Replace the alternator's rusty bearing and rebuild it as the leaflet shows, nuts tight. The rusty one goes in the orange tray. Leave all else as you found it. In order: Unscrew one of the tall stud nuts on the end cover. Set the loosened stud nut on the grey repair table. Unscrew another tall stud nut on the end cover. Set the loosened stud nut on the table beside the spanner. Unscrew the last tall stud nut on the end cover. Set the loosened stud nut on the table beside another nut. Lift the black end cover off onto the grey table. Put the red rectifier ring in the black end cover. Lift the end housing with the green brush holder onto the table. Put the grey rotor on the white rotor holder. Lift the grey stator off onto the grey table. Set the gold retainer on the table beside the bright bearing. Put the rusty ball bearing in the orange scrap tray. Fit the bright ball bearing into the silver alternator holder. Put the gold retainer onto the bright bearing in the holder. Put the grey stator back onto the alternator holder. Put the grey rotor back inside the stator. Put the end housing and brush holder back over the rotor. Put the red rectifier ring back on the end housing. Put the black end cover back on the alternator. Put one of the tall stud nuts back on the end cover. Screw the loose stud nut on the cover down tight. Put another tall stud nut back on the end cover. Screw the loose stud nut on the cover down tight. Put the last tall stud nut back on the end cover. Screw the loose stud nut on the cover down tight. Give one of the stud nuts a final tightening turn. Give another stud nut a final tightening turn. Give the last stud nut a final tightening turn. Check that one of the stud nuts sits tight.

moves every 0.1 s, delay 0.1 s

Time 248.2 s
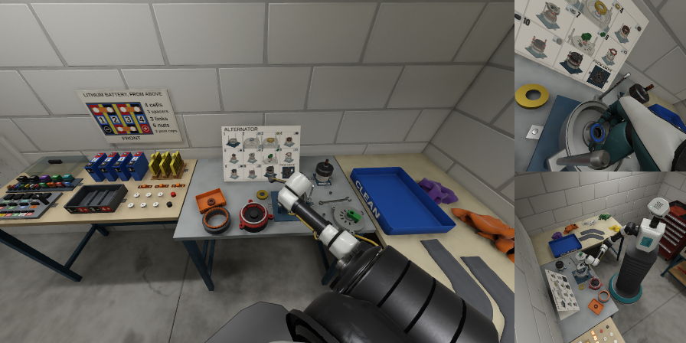C543 R541670392501600502530498595021t515521624i515570625m507544563r490542556l478542551e567624294 E463541

hold
hold
R499499500
hold
hold
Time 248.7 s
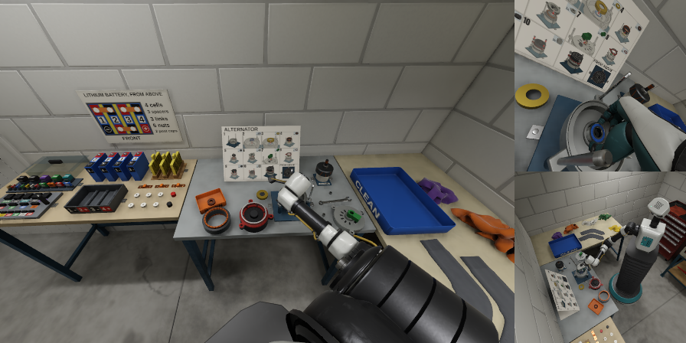C543 R541670393501600502530498595021t514521624i515570625m507544563r490542556l478542551e567624294 E463541

hold
R499498500
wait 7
Rt501512498i502488498r500501499
Rt501505499i501496499
Rt500499500i500501500r500499500
Rt500497500i500503500r500499501
R499499499t500495500i500505500
Rt500495500i500506500m500499504r500500503l500500502
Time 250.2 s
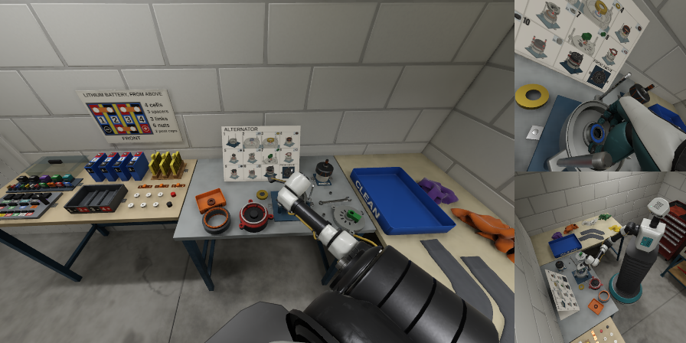C543 R541670393501600502531498595025t514518624i515572625m507544563r490542557l478542551e567624294 E463541

Rt501498500m500499507r500499504l500499503
Rm500499507r500499503
R500498499m500500506r500499506l501498505
R500495499499500500500t500501500m500500504
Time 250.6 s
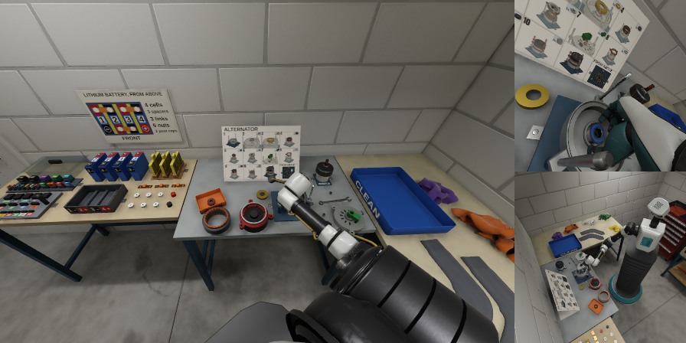C543 R541670392501600502530498595029t515516624i515577625m507543570r490541560l478541554e567624294 E463541

R500492499r500500504l500500503
R499489500499500501500m500500502r500500502l500500502
R499489499499500501500t500505500i500495500
R500492499
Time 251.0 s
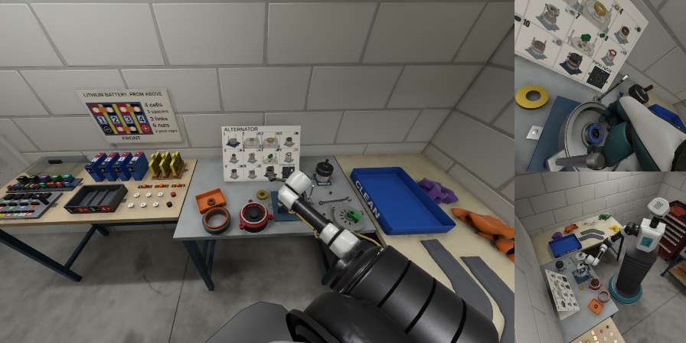C543 R541668392500600501531499595029t515516624i515577625m507543574r490540565l478539559e569622295 E463541

R502496499t500505500i500495500
Rt500504500i500496500
R500498499t500504500
Ri501496499
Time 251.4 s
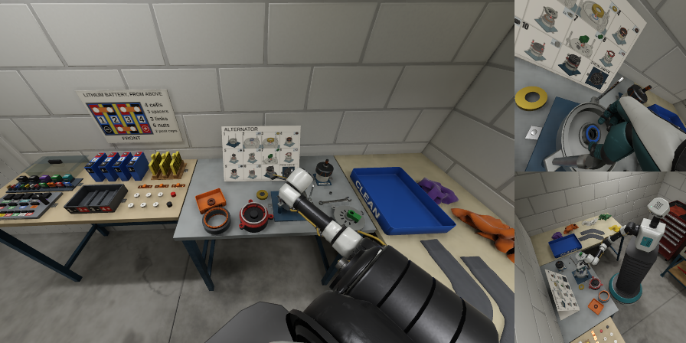C543 R541666392500600500531500595020t515522624i515571625m507543574r490540566l478539559e570622296 E463541

Rt500502500i500496500
Rt500504500i500496500
Rt500504500i500497500
Rt500504500i500495500
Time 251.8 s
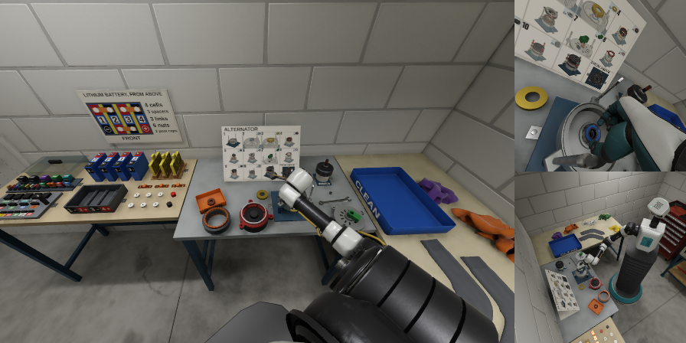C543 R541666392500600500531500595014t515526624i515567625m507543574r490540566l478539559e570622295 E463541

Rt500504500
Rt499500500i499500500
Rt500506499i501495499m500500499
Rt500502500i500499500m499500500
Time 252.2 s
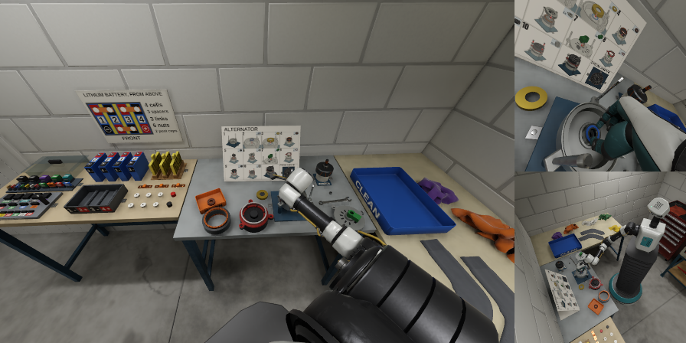C543 R541666392500600500531500595009t515529624i515564625m507543574r490540566l478539559e570622295 E463541

Rt500504499i500496499
Rt500500501i500501500
Rt500503499i500496499m500500499
Rt500508498i501492498m500500497r500500497l501500498
Rt500499500i500501501m500501500r499500500l500500501
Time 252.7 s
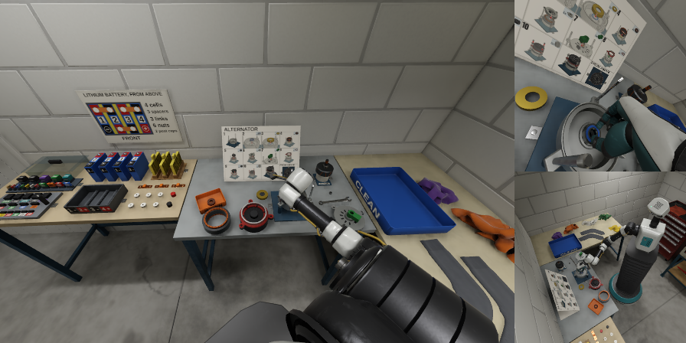C543 R541666392500600500531500595002t515534624i516559624m506543574r490540566l478539559e570622295 E463541

Rm500500501l500500501
Rm500500502r500500502
hold
R499501499
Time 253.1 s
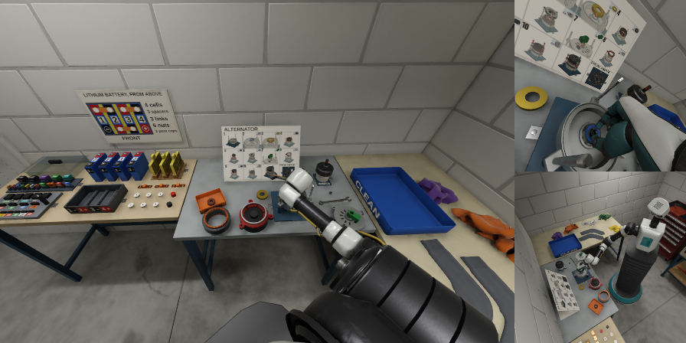C543 R541666392500600500531500595004t515532624i516561626m506543574r490540566l478539560e570622295 E463541

R499503499
R498503500
hold
R499501500499500500500i499501500
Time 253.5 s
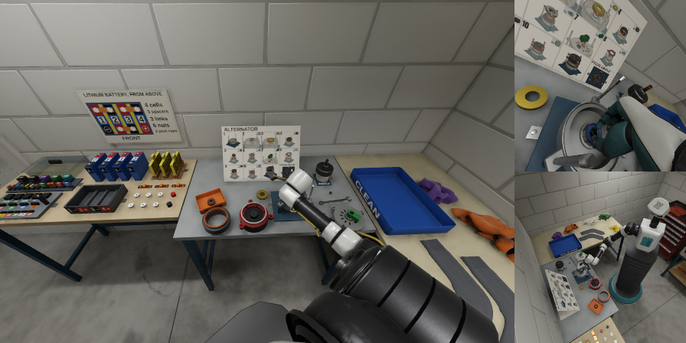C543 R541667393500600501530499595005t515532624i516561625m506543574r490540566l478539560e569622296 E463541

R501501501i499502500
R502501499
R502502497
R500502496
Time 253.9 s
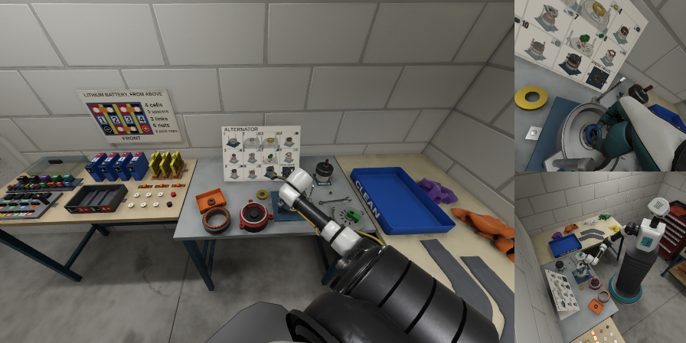C543 R542667393500600500530500595005t516532624i515561625m506543574r490540566l478539560e570622296 E463541

R498502496
R498503497i500502500
R499504499t499499501
R499506499
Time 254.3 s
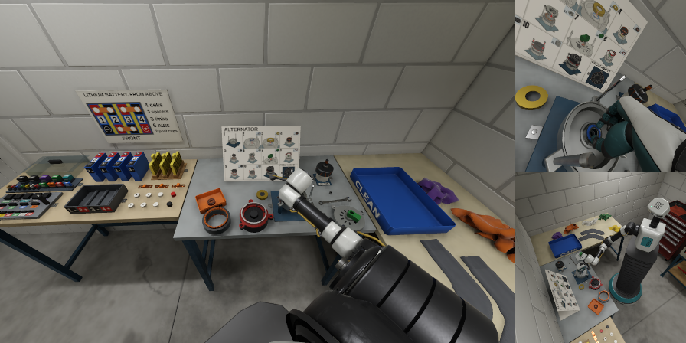C543 R541667392500600501530500595005t515533624i515563625m506543574r490540566l478539560e569622296 E463541

R500508497t499500500
R500509496t500506498i501495499m500500499r500500499l500500499
R500511496t501511496i502489497m500500497r500500497l501500497
R500513496t501512496i502487496
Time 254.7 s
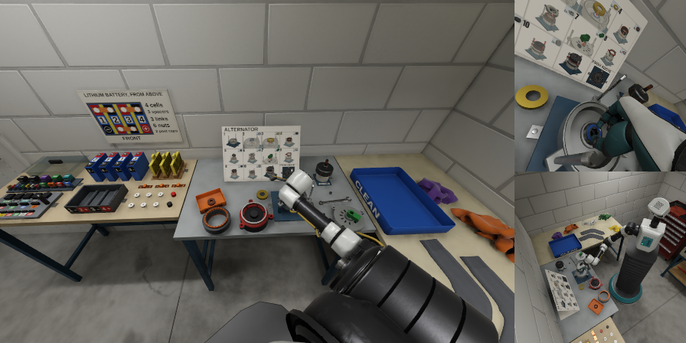C543 R541668393500600501530499595003t515535624i516562625m506544574r490540566l478539559e569623296 E463541

R500514494t501509497i502488496m500500497r500500497l501501497
R500515493i501493498m500500497r500500497l501500498
R500517492m500500497r500500497l500500498
R499519491t499488504i499506503m500500502r500500502l500499504
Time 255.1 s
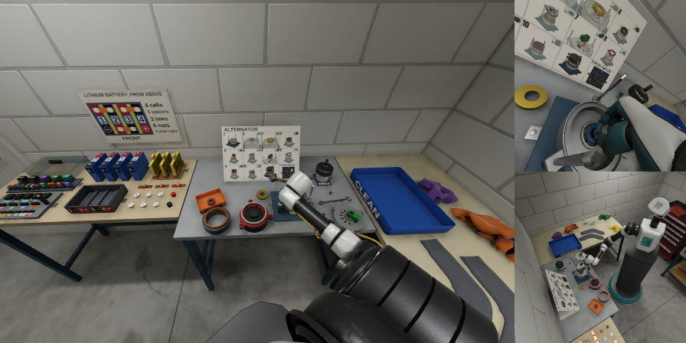C543 R541669393500600503530497595000t516544621i517556623m506544570r490540562l479540556e569623295 E463541

R500521491i499507503m500500502
R499499501500500500500t499490503i498508504m500500502
R500500502499500500500t499490502i498509503m500500502r500500502
Rt499489502i498509503r500500502
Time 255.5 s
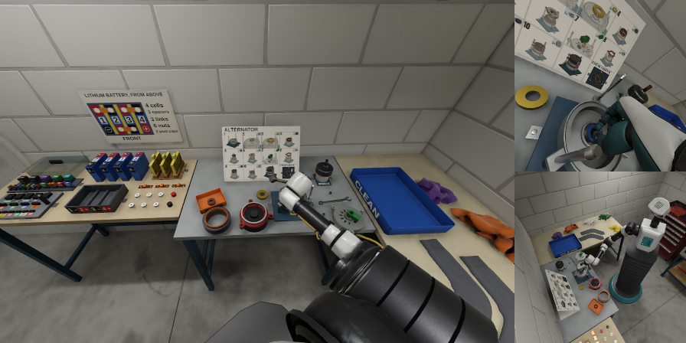C542 R541668393500600504530496595000t516538623i516561625m506544571r490540564l479539559e570623295 E463541

Rt499491502i499502501m500500502
Rt499491502i500498499
Rt499491502i500496499m500500501
R499495497t499490502i500497499
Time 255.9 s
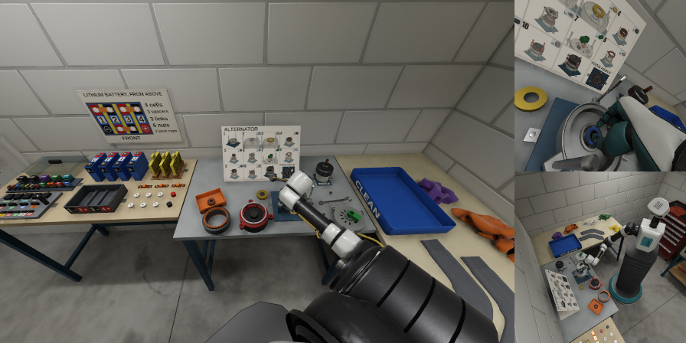C543 R541668393500600503530497595003t515536623i515564626m506544574r490540566l479539560e569623294 E463541

R499485497t499489502
R498469498t499489502
R498454500t500502500
R495449502t501494499i500511499
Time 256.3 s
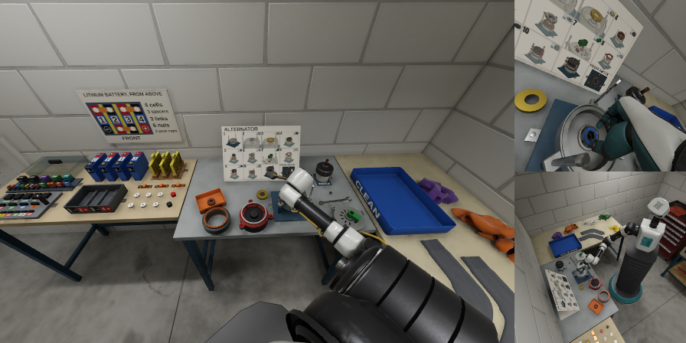C543 R541660393500600503530497595013t514525625i515562626m506544574r490540566l479539560e574618297 E463541

R489452504499500500500t501482499i500523499
R479466508t501479500i500524500
R469486512t500486500
R462508515499500500500
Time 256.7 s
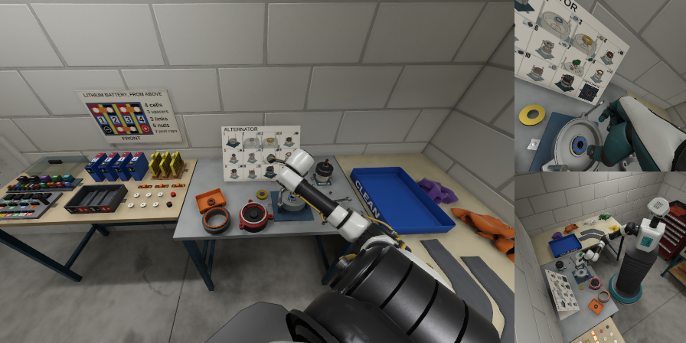C543 R535645395500600503530498595040t515509625i515585626m506544574r490540566l479539560e566618304 E463541

R458525517
R459536516499500499500
R461541515499501499500
R464542513
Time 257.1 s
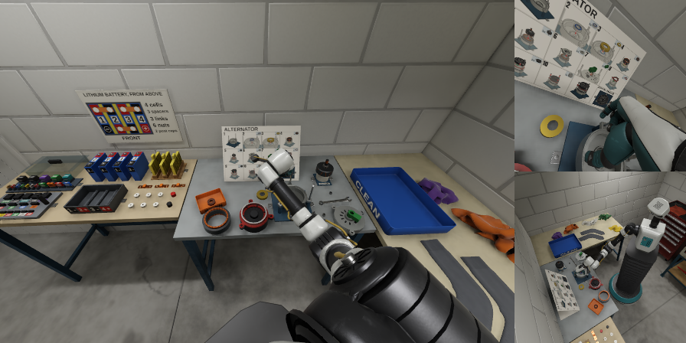C543 R520655402500600500530500595044t515506625i515588626m506544574r490540566l479539560e540626305 E463541

R467542512500500500500
R474537509
R482528507
R490517504
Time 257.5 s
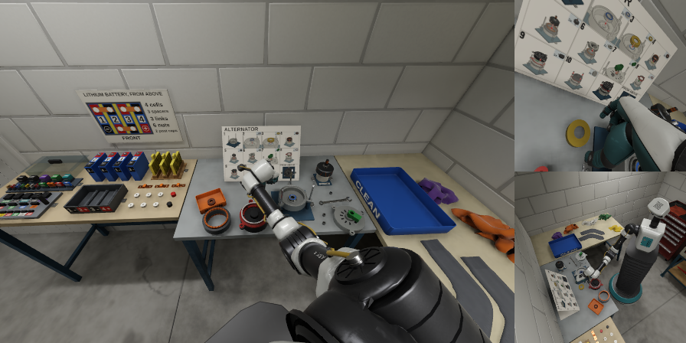C543 R508672406501600499530501595044t515506625i515588626m506544574r490540566l479539560e526625307 E463541

R495507501
R499500499
hold
hold
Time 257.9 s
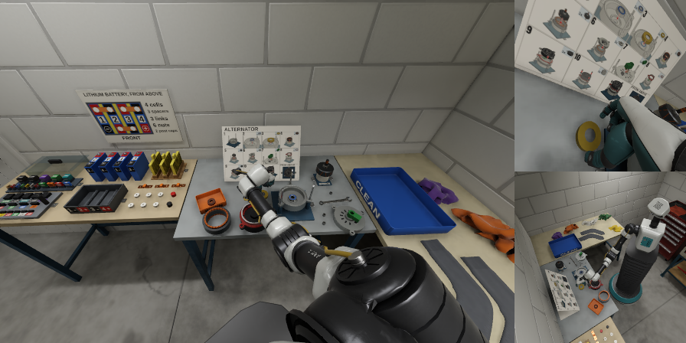C543 R506675407500600500530500595044t515506625i515588626m506544574r490540566l479539560e524624307 E463541

hold
hold
R500507499
R501516499500500501500
R501520498
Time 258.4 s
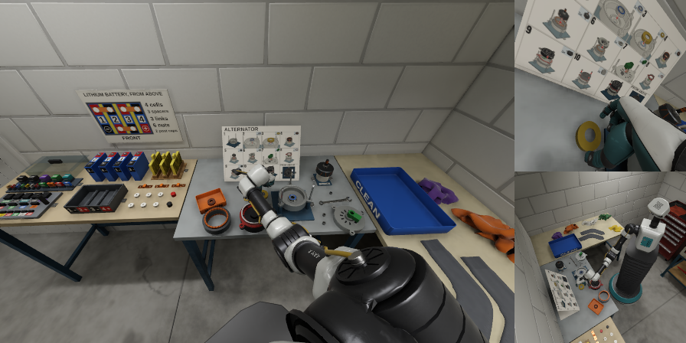C543 R506677408500600500531500595044t515506625i515588626m506544574r490540566l479539560e524624307 E463541

R500516498
R500509498
hold
R500499499
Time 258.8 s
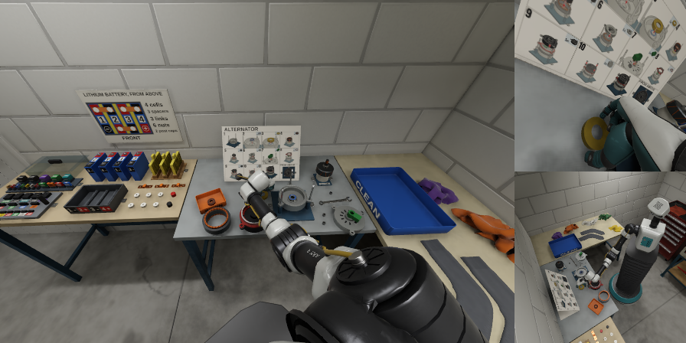C543 R506683407499600500530501595044t515506625i515588626m506544574r490540566l479539560e523624307 E463541

Rt500503500i500496500
hold
Rt500503500i500496500
Rt500503500i500496500
Ri500496500
